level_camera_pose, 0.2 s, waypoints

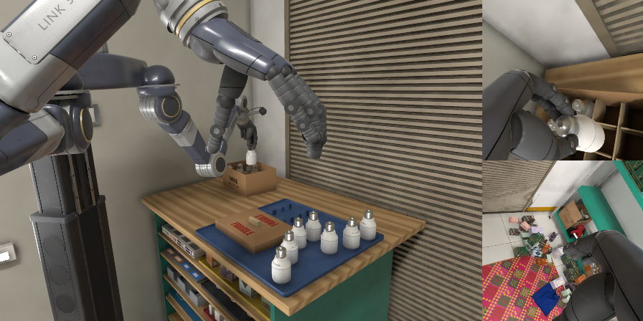R 21 75 362, 0 100 0, 98 0 -21, 96, tips 15 -12 123, 21 106 124, 4 106 125, -13 107 122, -28 104 102. L 33 303 1423, 0 100 0, -34 0 -94, 19, tips 15 -30 124, 24 -64 125, 6 -65 125, -10 -42 56, -22 -42 51. Base. Camera 510, -1 25 97, 100 4 0
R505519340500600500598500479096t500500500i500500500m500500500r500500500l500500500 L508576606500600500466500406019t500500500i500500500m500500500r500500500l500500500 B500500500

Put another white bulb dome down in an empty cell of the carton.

L503576616500600500466500406005t501491498i498505498m500504499l501501501
